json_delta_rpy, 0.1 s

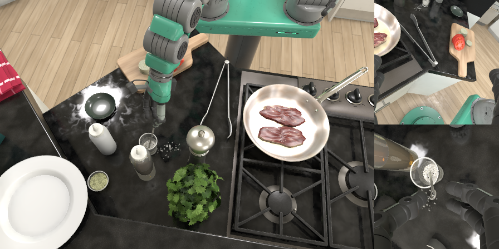R 715 -386 1041, 37 -17 -92, -87 -42 -27, 22, tips 0 -20 145, 12 19 147, -12 19 147. L 385 39 1229, 37 -71 -60, -69 -64 32, 126, tips 0 75 145, 12 -74 147, -12 -74 147. Camera 1064 -289 1756, -42 0 -91, -4 100 2

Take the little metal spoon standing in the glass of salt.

{"right": {"position": {"x": 2.5, "y": -0.7, "z": -4.2}}, "left": {"position": {"x": 0.0, "y": -0.1, "z": 0.0}}}
